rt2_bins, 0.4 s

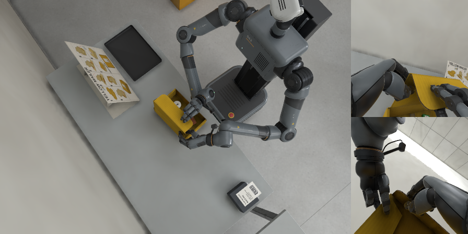R 592 47 236, 99 14 -7, 5 12 99, 0, tips 17 40 123, 24 56 124, 6 54 124, -14 43 56. L 635 90 201, 16 -86 -49, -99 -17 -3, 1, tips 16 -38 122, 24 -55 124, 6 -56 123, -14 -43 56. Base. Camera 792 248 1511, -13 -18 -97, -81 58 0

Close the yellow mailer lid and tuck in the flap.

0 128 128 128 128 128 128 251 126 111 135 129 139 132 128 139 133 128 128 128 128 128 128 128 128 128 255 128 122 126 128 131 127 128 130 127 128 128 128 128 128 128
